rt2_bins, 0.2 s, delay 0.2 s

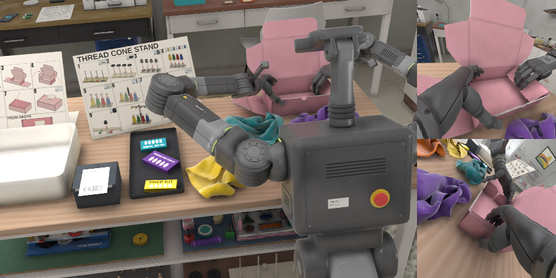R 629 -152 36, 0 19 -98, -4 98 19, 42, tips 15 23 124, 21 80 125, 3 80 125, -12 79 122, -27 74 109. L 614 32 69, 6 -76 -64, -99 2 -11, 96, tips 17 23 116, 21 -117 118, 4 -117 118, -12 -118 115, -29 -117 92. Base. Camera -811 390 856, 83 -5 -56, -10 -99 -5

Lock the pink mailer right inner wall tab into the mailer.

0 127 127 128 154 129 127 179 128 128 128 128 128 128 128 128 128 128 128 128 128 128 128 128 128 128 128 128 128 0 127 128 127 128 128 128 128 128 128 128 128 128 128 128 127 128 128 128
